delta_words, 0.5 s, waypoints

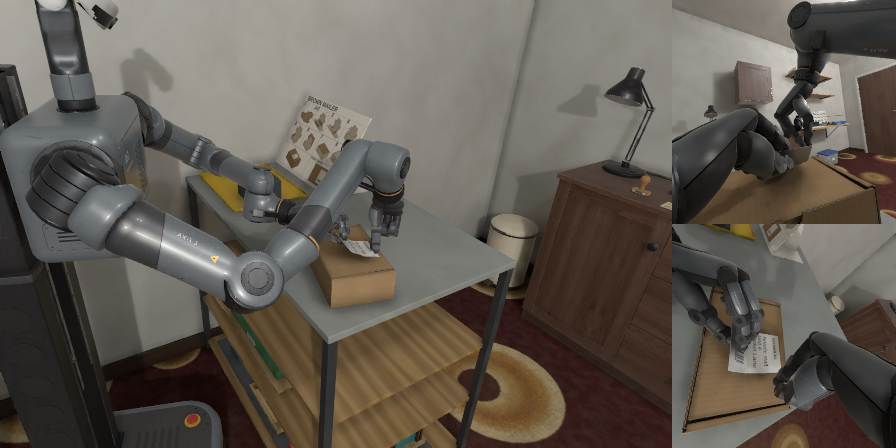R 115 502 873, -8 96 -26, 29 27 92, 0, tips 15 37 123, 23 47 124, 6 44 69, -13 41 62. L 32 506 912, 67 55 -50, -72 64 -26, 0, tips 17 -41 124, 24 -55 124, 6 -55 124, -13 -41 62. Base. Camera 1447, 2 46 89, 100 -5 0

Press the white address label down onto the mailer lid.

R left 14 down 23 away 52 tipaway 0t500503499i500501500m500500500r500499501 L left 4 down 13 away 1 tipnear 1 tipleft 5t501497499i500502499m500500500r500500501 B500500500
